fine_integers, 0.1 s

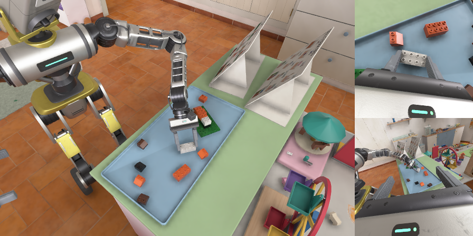R 456 -239 343, 10 98 -17, 99 -10 3, 110. L 512 250 27, 58 -28 -77, -44 -90 0, 62. Base. Camera 856 -93 774, -49 42 -76, 65 76 0
45601,-23863,34261,-14014,-12967,-12171,11000,51188,24991,2692,27434,-6380,10006,6213,0,0,0

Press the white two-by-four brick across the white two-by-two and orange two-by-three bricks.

45605,-23862,34257,-14015,-12966,-12171,11000,51160,25248,4621,27602,-5966,10056,5255,1,0,0
